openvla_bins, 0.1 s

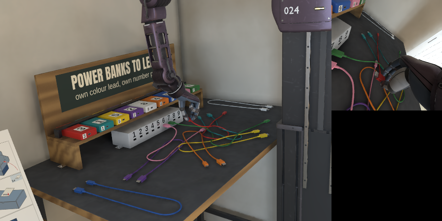R 87 26 1297, 9 95 28, 85 -22 47, 7, tips 12 29 104, 20 51 106, 5 47 105, -9 36 47, -18 35 42. Base. Camera 1322, -9 -95 -29

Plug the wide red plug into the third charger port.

119 131 120 127 115 125 0 128 128 128 128 128 128 128 128 128 128 128 128 128 128 128 128 128 128
